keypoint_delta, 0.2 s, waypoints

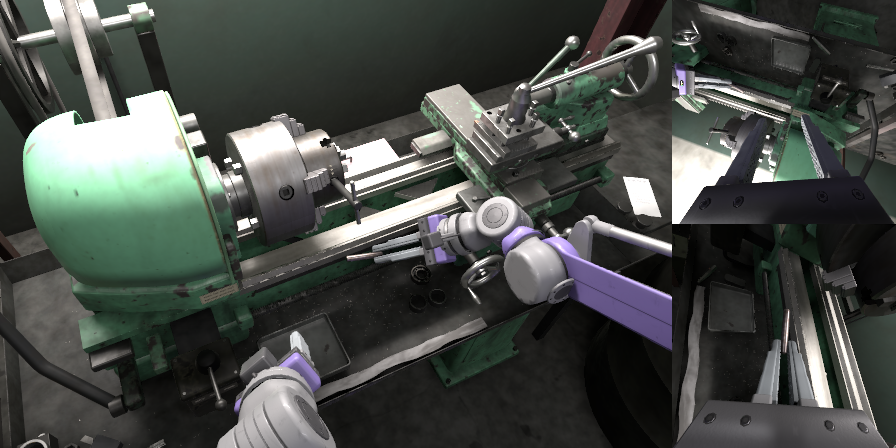R 97 766 526, -75 64 19, -18 -47 87, 9. L -61 596 252, -10 77 63, -76 35 -54, 50. Camera 992, 1 79 61, 100 -2 0

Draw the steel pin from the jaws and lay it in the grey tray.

R470533478506507495511521481 L500500500
